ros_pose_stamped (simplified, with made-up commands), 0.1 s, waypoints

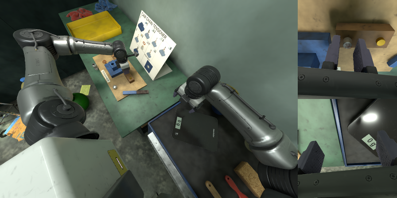R 442 79 200, 0 0 -100, 0 -100 0, 94. L 367 520 66, 0 0 -100, -26 -97 0, 27. Base. Camera 197 46 638, 25 31 -92, 78 -63 0
right_pose: {position: {x: 0.4418, y: 0.0785, z: 0.2005}, orientation: {x: 1.000, y: 0.000, z: 0.000, w: 0.000}}
right_gripper: {position: 0.0940}
left_pose: {position: {x: 0.3667, y: 0.5196, z: 0.0658}, orientation: {x: 0.991, y: -0.131, z: -0.002, w: 0.001}}
left_gripper: {position: 0.0267}
base: {forward: 0.0000, left: 0.0000, turn_left: 0.000}

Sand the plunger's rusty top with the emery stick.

left_pose: {position: {x: 0.3668, y: 0.5196, z: 0.0684}, orientation: {x: 0.992, y: -0.125, z: 0.000, w: -0.002}}
left_gripper: {position: 0.0272}
base: {forward: 0.0000, left: 0.0006, turn_left: 0.000}
